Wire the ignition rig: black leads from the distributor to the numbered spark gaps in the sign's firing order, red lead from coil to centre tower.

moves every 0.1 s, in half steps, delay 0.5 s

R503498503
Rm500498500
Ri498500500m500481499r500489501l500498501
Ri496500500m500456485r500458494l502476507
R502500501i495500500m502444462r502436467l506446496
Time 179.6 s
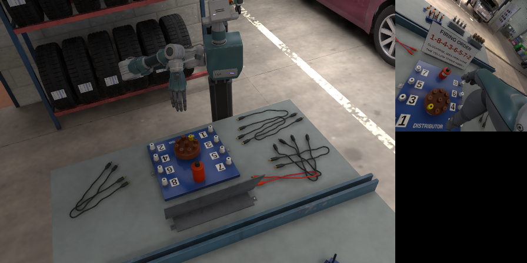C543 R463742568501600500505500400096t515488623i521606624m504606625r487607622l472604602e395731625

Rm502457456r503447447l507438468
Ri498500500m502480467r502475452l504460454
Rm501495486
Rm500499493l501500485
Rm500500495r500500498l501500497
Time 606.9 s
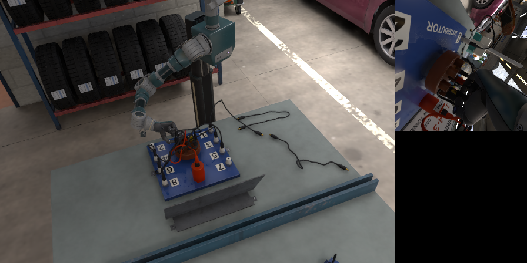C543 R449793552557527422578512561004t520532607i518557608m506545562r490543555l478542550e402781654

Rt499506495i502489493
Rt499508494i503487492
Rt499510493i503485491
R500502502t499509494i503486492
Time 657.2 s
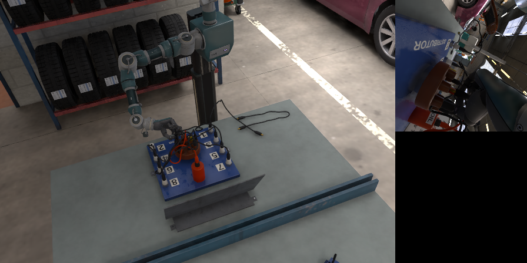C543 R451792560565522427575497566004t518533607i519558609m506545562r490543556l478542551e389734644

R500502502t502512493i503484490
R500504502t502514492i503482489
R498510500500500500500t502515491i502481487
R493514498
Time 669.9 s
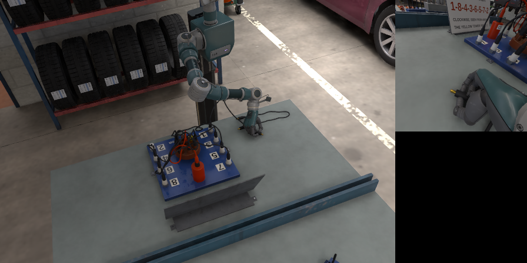C543 R554826589535590473439500421004t518532606i519558607m507544570r490540564l479540558e480753602

R500446502m500501497r500501497l500501498
R502442501
R500446502
R500462502r500501498l500501498
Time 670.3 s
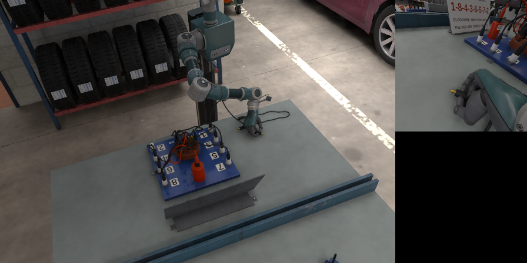C543 R555825589535590473439500421003t518533606i519558607m507544567r490540561l479540555e480753602

R500480502
hold
Rr500501499
hold
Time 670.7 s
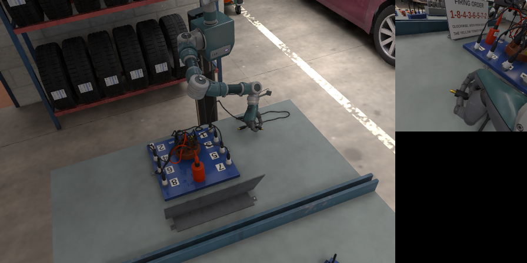C543 R554815589535590473439500421003t518533606i519558608m507545563r490541558l478541553e479747601

hold
hold
hold
hold
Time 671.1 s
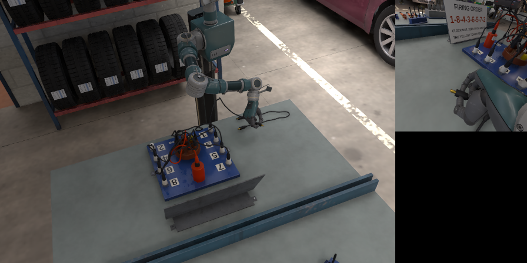C543 R554810589535590473439500421003t518533606i519558608m507545563r490542556l478541551e478745600

R496478499
R490452494502502500500
R480424487509506494500
R470410481515510488500
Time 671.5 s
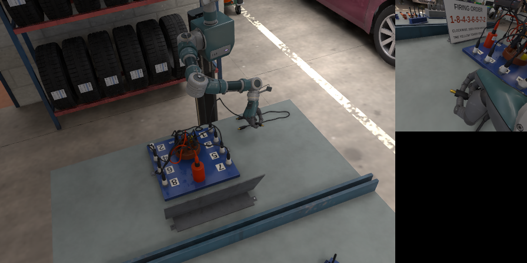C543 R554810589535590473439500421003t518533606i519558608m507545563r490542556l478542551e478745600

R461400477520514482500
R456398474524516481500
R454400473526520479500
R452406473526522479500
